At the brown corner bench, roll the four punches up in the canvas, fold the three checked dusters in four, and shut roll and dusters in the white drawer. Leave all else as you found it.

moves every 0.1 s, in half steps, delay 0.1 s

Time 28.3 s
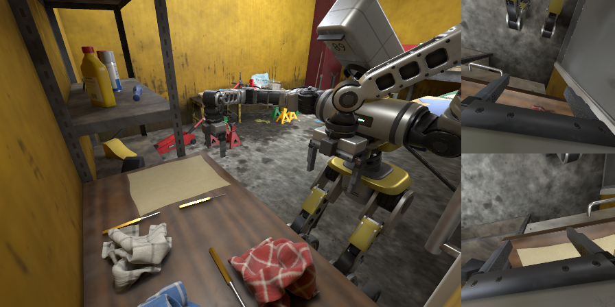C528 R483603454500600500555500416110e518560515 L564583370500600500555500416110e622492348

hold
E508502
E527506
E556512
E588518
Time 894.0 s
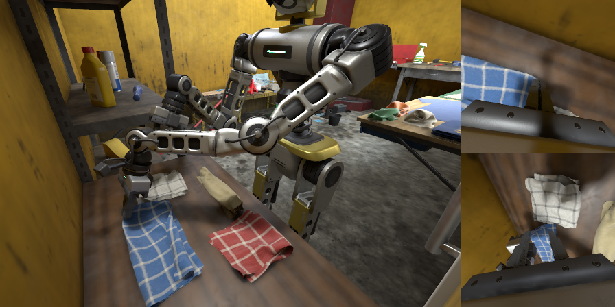C528 R443576401470585457576549543041e493578468 L427605363469592476440501580003e515550367

L510466492496500502500
L513458489496500502500
L516456486496498502500
L514456485498498503500
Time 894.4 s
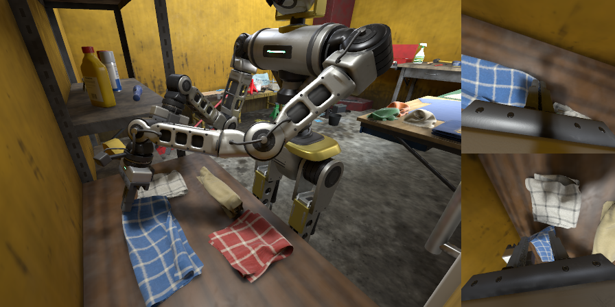C528 R443576401470585457576549543041e493578468 L430597361468591474440502580003e518552363

L514458485498498503500
L518458483495498504500
L519460481495496504500
L520462482498496503500
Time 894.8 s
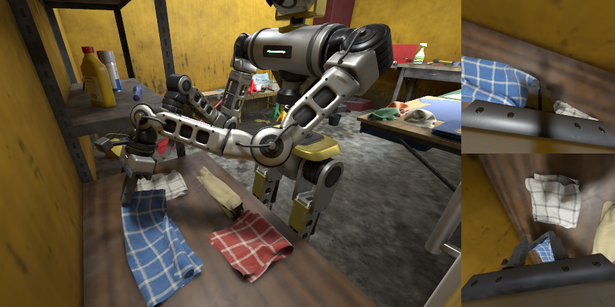C528 R443576401470585457576549543041e493578468 L433587357465589471439502579003e521553358

L521462480498496503500
L522462479497496505500
L523462477497494505500
L523464477497494505500
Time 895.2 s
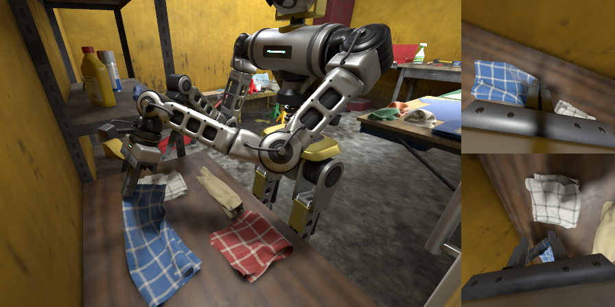C528 R443576401470585457576549543041e493578468 L439577352462587468436501577003e525554352

L519472481
L514482485499498502500
L507490493
hold
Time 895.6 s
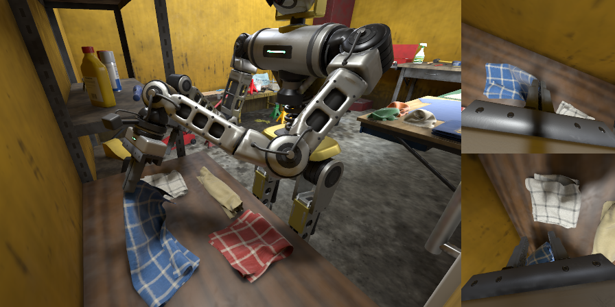C528 R443576401470585457576549543041e493578468 L442573349461586466435500576003e527554349

hold
hold
hold
hold
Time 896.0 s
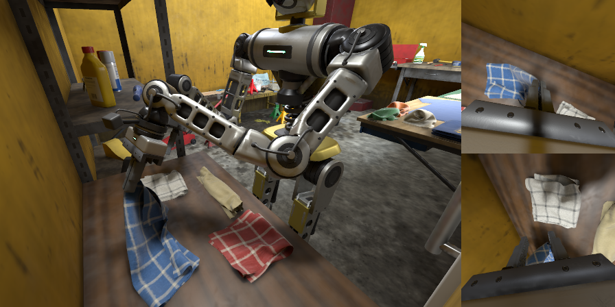C528 R443576401470585457576549543041e493578468 L442573349461586466435500576003e527554349

hold
hold
hold
hold
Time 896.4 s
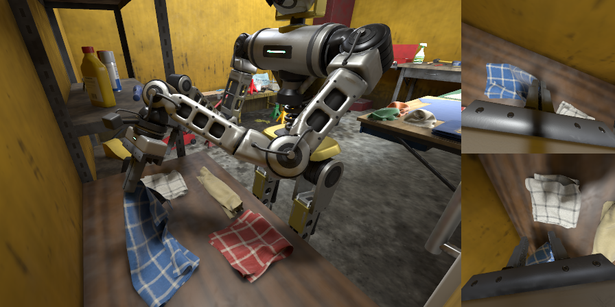C528 R443576401470585457576549543041e493578468 L442573349461586466435500576003e527554349

hold
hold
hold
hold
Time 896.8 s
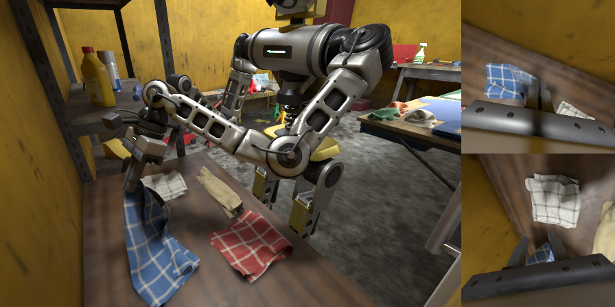C528 R443576401470585457576549543041e493578468 L442573349461586466435500576003e527554349

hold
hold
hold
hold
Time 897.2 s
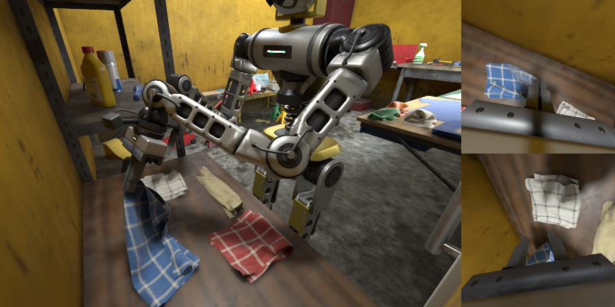C528 R443576401470585457576549543041e493578468 L442573349461586466435500576003e527554349

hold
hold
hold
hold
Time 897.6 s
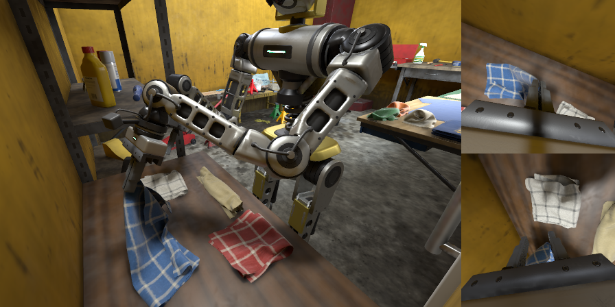C528 R443576401470585457576549543041e493578468 L442573349461586466435500576003e527554349

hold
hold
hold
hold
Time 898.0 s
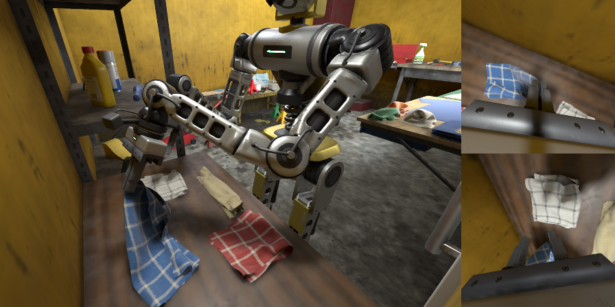C528 R443576401470585457576549543041e493578468 L442573349461586466435500576003e527554349

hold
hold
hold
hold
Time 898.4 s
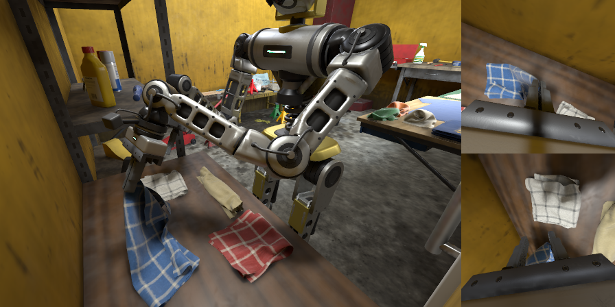C528 R443576401470585457576549543041e493578468 L442573349461586466435500576003e527554349

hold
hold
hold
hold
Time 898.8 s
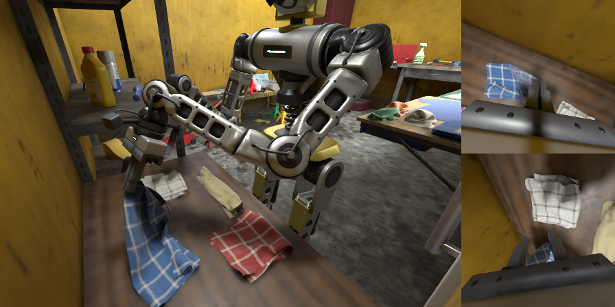C528 R443576401470585457576549543041e493578468 L442573349461586466435500576003e527554349

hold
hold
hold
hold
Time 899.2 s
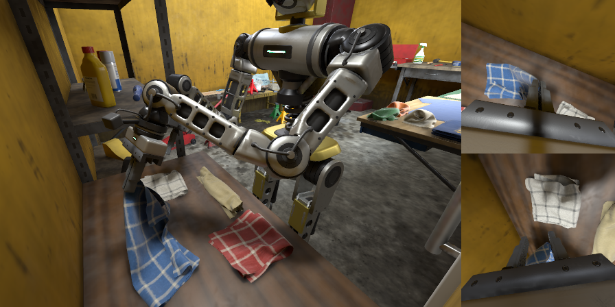C528 R443576401470585457576549543041e493578468 L442573349461586466435500576003e527554349

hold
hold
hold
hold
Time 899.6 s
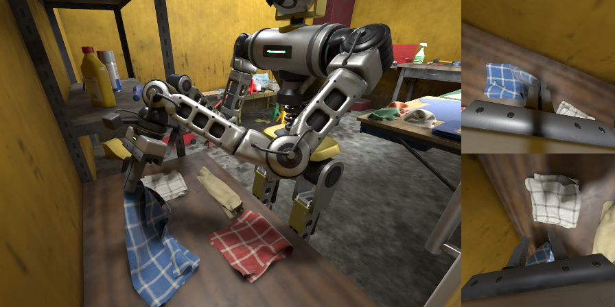C528 R443576401470585457576549543041e493578468 L442573349461586466435500576003e527554349

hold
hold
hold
R501498494496498495503 L506492494500498504500
R503496488489496491504 L512482488499498509500
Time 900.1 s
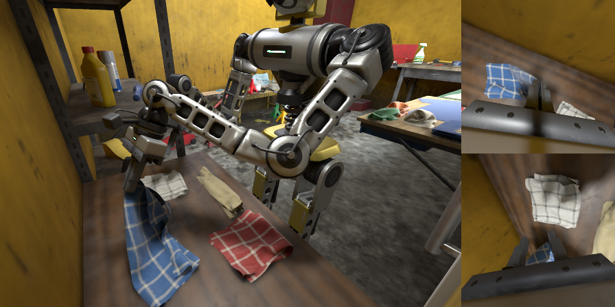C528 R443576401470585457576549543041e493577468 L442573349461586466435500576003e528554349

R504492482485494486500 L518474483500496512500
R506492478481494481500 L521468478501496514500
R507490474479492480500 L523466477501496517500
R508492472479492480505 L523466477501496517500e529514487
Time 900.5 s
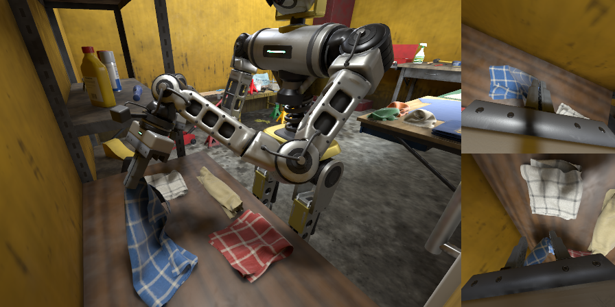C528 R444575398480582447579545541045e493577465 L445567345455582465433495574003e531556345

R506492471479492480500 L521468478500496516500
R506492471480492479500 L518470478500494516500
R507492469481492477500 L517472480501496514500
R507494469484492476503 L519474481500498512500
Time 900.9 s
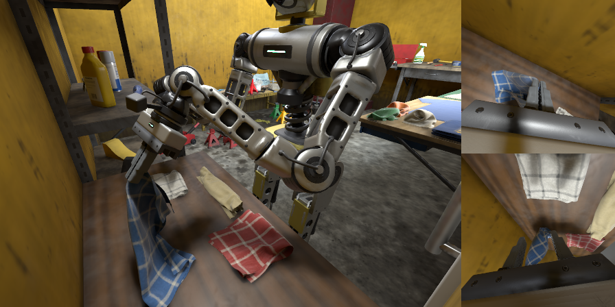C528 R446573391496575434583539540050e494576461 L450560340446576464432485572003e538558342

R507496469484492476500e499492471 L518476483501498510500
R510496469484492476500 L518476483501498510500
R510496469487492476500e489490484 L516476482501498510500
R508494467487490476503e478490494 L516476482502500508500
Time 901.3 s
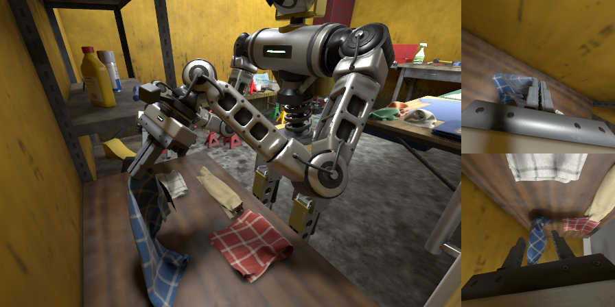C528 R448572384516564425587527541053e492574455 L454554336439570463433479571003e543559339

R506494466485490475500e481490489 L515478483502500508500
R507494465485492475500 L515480483502498508500
R508494463487492476500 L514480485501498510500
R508494463487492476503e488486481 L513482487501500510500
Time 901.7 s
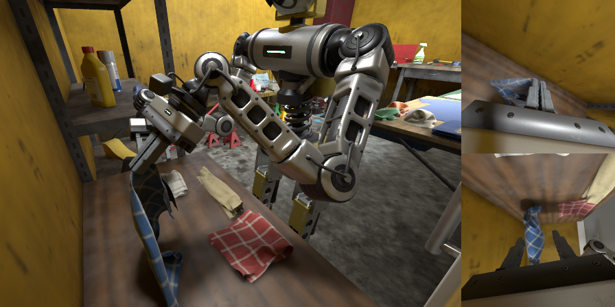C528 R449571377531553421588516545056e490572452 L457550332436567464433474570003e546559337

R507494462485492475500e485486482 L514482485501498510500
R508496463487492476500 L511484486502498508500
R505496468489494479500 L509488489503500507500
R505496477492496486500 L505492491501500505500
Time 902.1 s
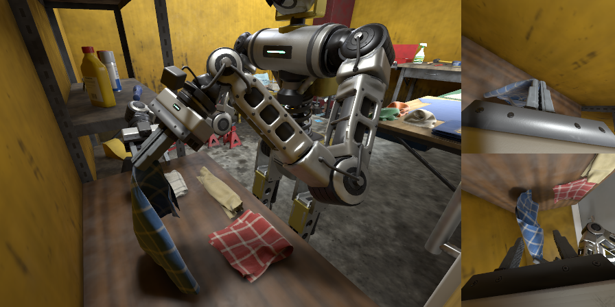C528 R451570369545537419587504550059e487569448 L460546329431563464435469569003e550560335

R502498489
L500498500
R500500500500500500500
hold
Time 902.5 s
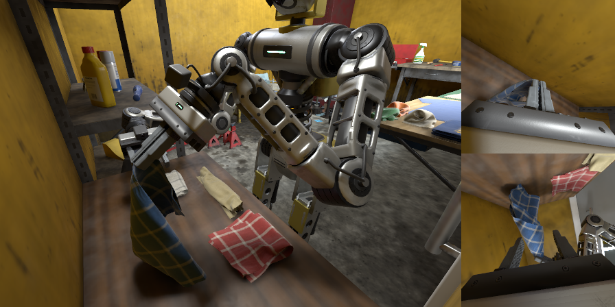C528 R452569366549531418586500551059e486568445 L461545328430561464436467569003e551560335

hold
hold
hold
hold
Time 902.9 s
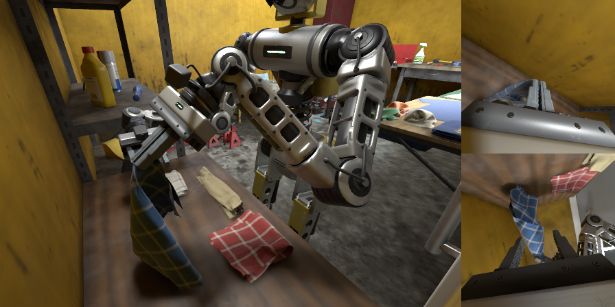C528 R452569366549531418586500551059e486568445 L461545328430562464436467569003e551560335

hold
hold
hold
hold
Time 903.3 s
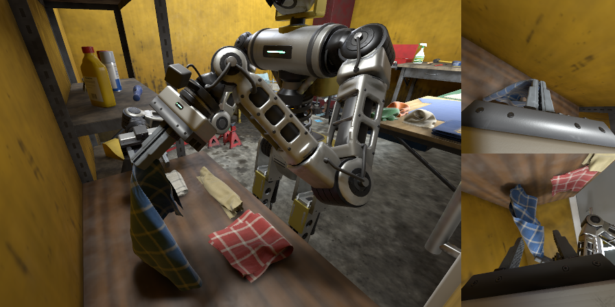C528 R452569366549531418586500551059e486568445 L461545328430562464436467569003e551560335

hold
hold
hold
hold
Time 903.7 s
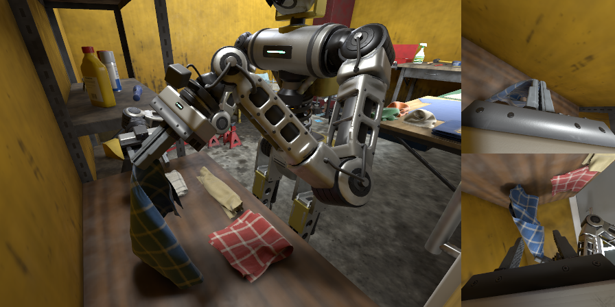C528 R452569366549531418586500551059e486568445 L461545328430561464436467569003e551560335

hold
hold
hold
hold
